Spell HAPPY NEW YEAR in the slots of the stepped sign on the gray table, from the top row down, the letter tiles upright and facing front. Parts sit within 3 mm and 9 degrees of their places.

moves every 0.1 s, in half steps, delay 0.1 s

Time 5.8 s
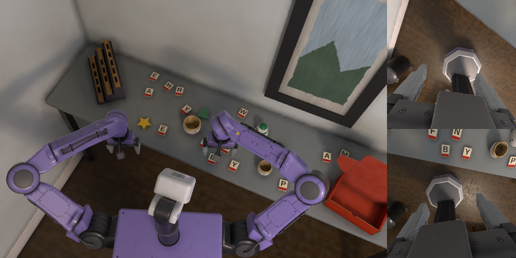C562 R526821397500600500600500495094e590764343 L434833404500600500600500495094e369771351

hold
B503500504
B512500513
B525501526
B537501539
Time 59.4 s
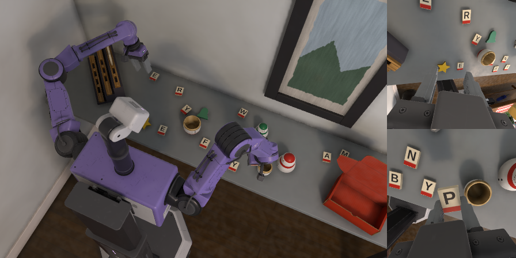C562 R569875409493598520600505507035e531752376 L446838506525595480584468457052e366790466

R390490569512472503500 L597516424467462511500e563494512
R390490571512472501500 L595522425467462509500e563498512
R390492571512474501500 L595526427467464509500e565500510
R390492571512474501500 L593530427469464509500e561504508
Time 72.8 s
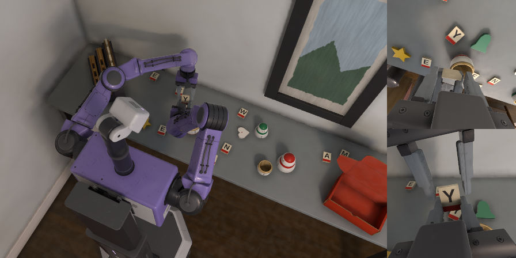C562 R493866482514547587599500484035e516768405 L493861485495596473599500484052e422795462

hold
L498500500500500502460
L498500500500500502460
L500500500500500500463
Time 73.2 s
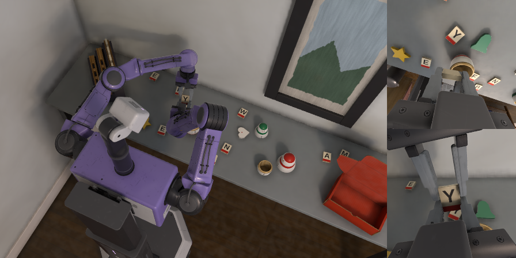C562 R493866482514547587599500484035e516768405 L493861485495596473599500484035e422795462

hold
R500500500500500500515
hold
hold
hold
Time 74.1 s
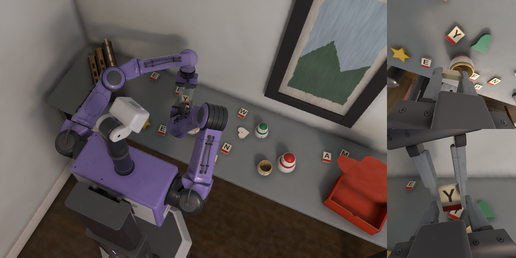C562 R493866482514547587599500484054e516768405 L493861485495596473599500484035e422795462

R520488436484508505500 L456458526509520493500e445470517
R545500419473512509500 L423460537513532489500e406462527
R566514411465516511500 L400468542517538484500e376464532
R584528412459518514500 L382476545519542484500e360470527
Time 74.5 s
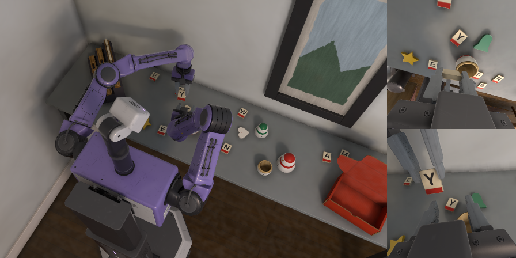C562 R496864473516554583598501480054e520763399 L487855489496597477597498475035e415791465

R590534411457520514500 L378482544518544482500
R594540415457520514500 L376486544519544484500
R594542415457520514500 L375490542519544484500e356506502
R595546419457520514500 L373492542519544484500e357518494
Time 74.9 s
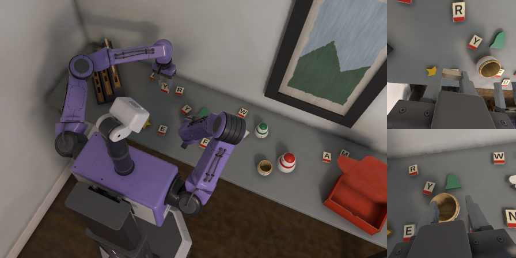C562 R510869458519573566595503469054e530758388 L467852496502599489587492451035e390786468

R595548419457520514500 L375494542519544484500e360530485
R595552421459520514500 L374496544519544484500e365536475
R593552425463518514500 L374498544519542484500e370542464
R586554434473512509500 L373500542519542484500e377548457
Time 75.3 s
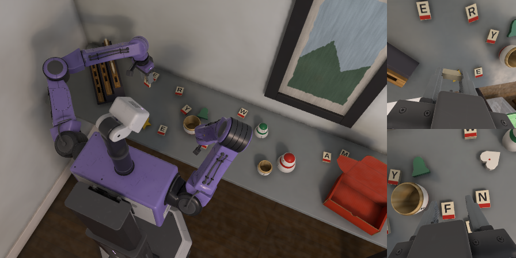C562 R526877445519588544591502459054e532756382 L447850503510599498571491430035e366790466

R573552445482508506500 L373504542519542484500
R550548459 L375508542519544484500
R530540477 L379512540519542484500
R513524491 L391522535519540486500
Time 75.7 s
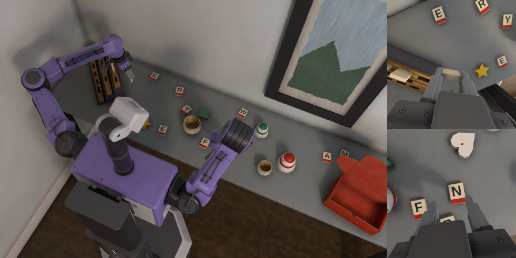C562 R538886435516593532588500453054e536758383 L425851511521598505551494414035e346799458

L408532529517534488500
L442536520511524491500
L473534511
L494524503
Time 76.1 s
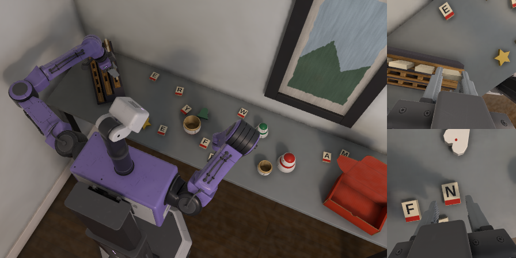C562 R540889434517593531588500453054e539761383 L409855516530595509532499405035e335805450

hold
hold
hold
R500512502 L500502498
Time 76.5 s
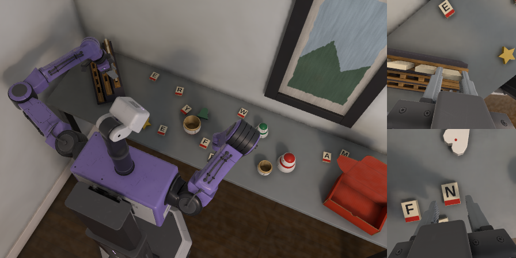C562 R540889434517593531588500453054e539761383 L408858516531595510530500405035e334806449

R500524504 L500506498
R502536504 L500510498
R502536504502500500500 L500516498
R502530504 L500518498
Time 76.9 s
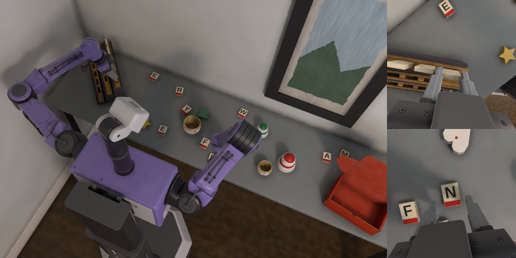C562 R540892434517594531588500453054e542764384 L408859516531595510530500405035e334806449

R500520502 L500520498
R500512502 L500516500
L500512500
L500506500
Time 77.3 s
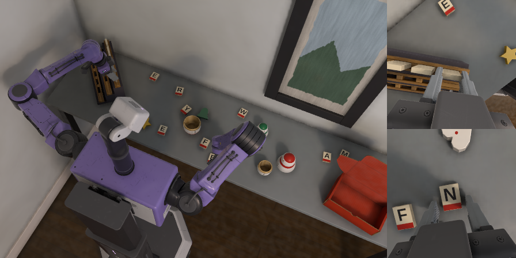C562 R540896435517593532588500453054e545768386 L408862516531595510530500405035e334807449

hold
hold
R500498500500500500460 L500502500500500500510
R500498500500500500460 L500502500500500500507
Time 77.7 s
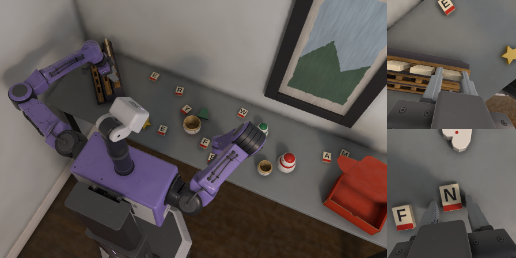C562 R540897435517593532588500453054e546769386 L408863516531595510530500405035e334807449

R500500500500500500460
R500500500500500500490
R500498498500500500490 L500496500
R500488500500500500490 L500488500
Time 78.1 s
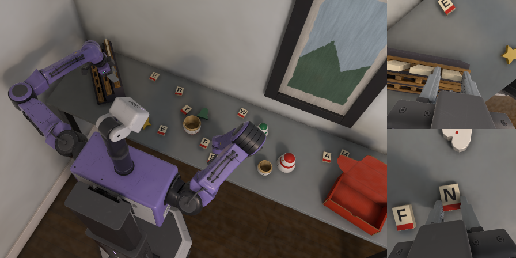C562 R540897435517593532588500453035e546769386 L408863516531595510530500405042e334807449

R498476500502498498500 L500474498500498502500
R485458511510496495500 L510452495496490504500
R466444525521492492500 L525434490493482507500
R442436546531490489500 L558430480487472511500e539468534
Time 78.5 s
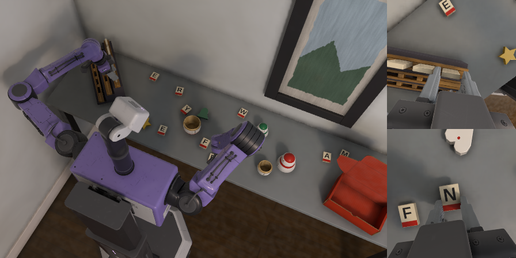C562 R539892436518592535589500454035e544766384 L409858516529595510532499405042e334806449

R425436561539488488500 L590440471483466514510
R412440573541486488500 L613458463481460516500
R409444577543486488500e491516533 L623472462481458516500
R405446579543486486500e477518550 L627482460482458518500
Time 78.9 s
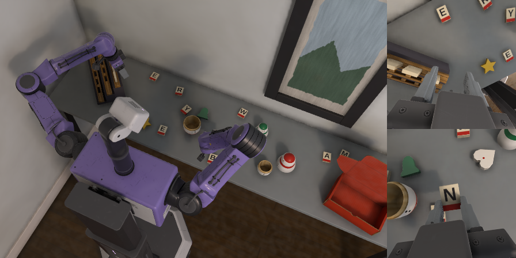C562 R527882446521581554592502461035e545765382 L423849511520598506551494414052e343800456

R405448579545486486500e462518562 L627486460481458516500
R405452581545484486500 L629492460481458516500
R407454583545484486500 L629496460481458516500
R408458587543484486500 L629500460481458516500e641466523
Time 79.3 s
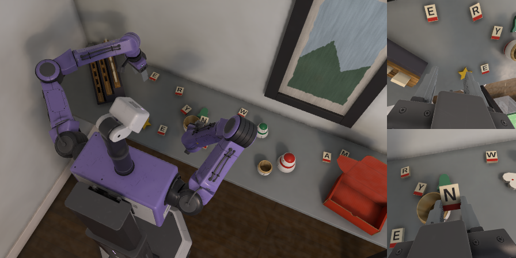C562 R511873459522563574595503469035e539768392 L445846504510599498571492430052e363790465

R412460589543486486500 L629502460481458516500e644478514
R422466588543486486500 L629506460481458516500e645492506
R436474582543486486500 L629510460481458516500e648498494
R456486566537486488500 L629514458481458516500e649510484
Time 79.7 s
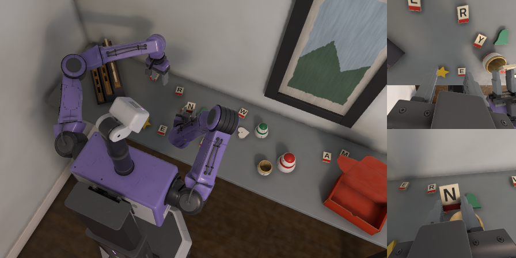C562 R497867474520541589597502477035e525771404 L466847498501599489586493450052e387785468

R476494548529488491500 L627518458483458514500e649524478
R490498525520492494500 L617522459483458514500e638536471
R499500510 L601526464483462514500e625550466
L568528471487470509500
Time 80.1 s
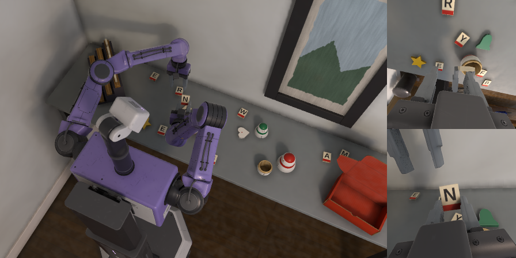C562 R493865482516525596599500484035e516776410 L487850491496597478596498473052e412788465

L538528480493482507500
hold
L504510496
L500502500500498498500
